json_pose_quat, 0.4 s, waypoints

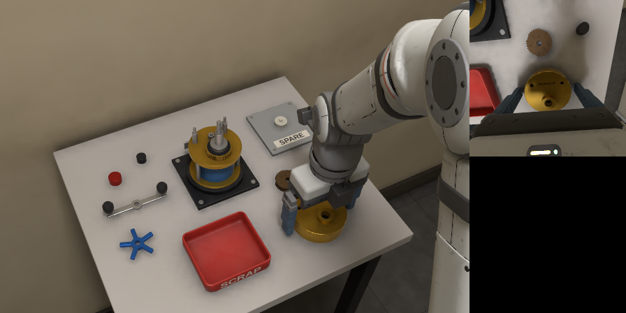R 471 -143 19, 0 0 -100, 1 -100 0, 107. Camera 92 220 763, 56 -30 -77, -44 -90 3
{"arm": {"position": [0.471, -0.143, 0.019], "rotation": [0.000, -1.000, -0.005, 0.002], "gripper": 0.107}}

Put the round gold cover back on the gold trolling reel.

{"arm": {"position": [0.472, -0.143, 0.019], "gripper": 0.067}}
